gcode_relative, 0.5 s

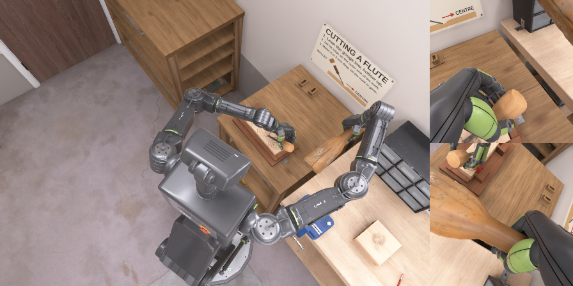R 594 -312 1096, -16 -38 -91, 29 87 -41, 0, tips 14 48 120, 21 46 124, 4 42 123, -12 47 122, -27 47 108. L 472 -102 986, -24 -37 -90, -91 41 7, 32, tips 15 -20 124, 22 -68 125, 4 -67 126, -12 -63 122, -27 -63 109. Base. Camera -173 -203 2278, 33 26 -91, 59 -81 -2

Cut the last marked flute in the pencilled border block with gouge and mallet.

T2 G91 G1 X1.9 Y1.8 Z-2.1 A0.0 B0.0 C0.0 S17.4
